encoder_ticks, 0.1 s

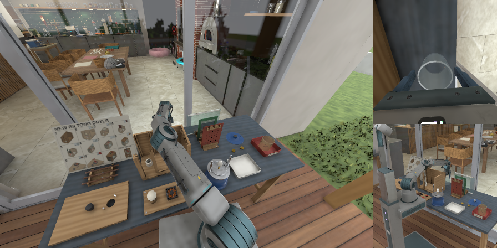R joints -30 78 -58 46 58 77 75, 748 144 69, 0 0 -100, 99 12 0, 100. Torso joints 498. Base. Camera 7 135 759, 75 -14 -65, -18 -98 0
1705,2930,1390,2567,2710,2924,2901,100,498,0,0,2048

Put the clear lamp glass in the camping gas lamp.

1705,2931,1390,2566,2710,2924,2901,94,498,0,0,2048
